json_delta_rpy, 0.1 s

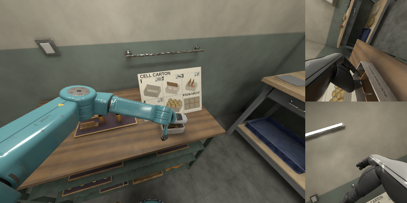R 426 3 592, 35 90 -26, 91 -25 34, 96, tips 15 -12 123, 21 106 124, 4 106 125. L 517 -71 64, 41 8 -91, -33 94 -6, 7, tips 15 -31 124, 16 -61 125, 7 -44 67. Base. Camera 153 12 544, 73 10 -67, 14 -99 0

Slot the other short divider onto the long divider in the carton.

{"left": {"position": {"x": -1.3, "y": 13.0, "z": 13.9}, "rotation": {"roll": 0.2, "pitch": 0.3, "yaw": 3.3}, "grip": 0.12, "middle": {"middle_x": 0.0, "middle_y": 0.0, "middle_z": 1.0}}}
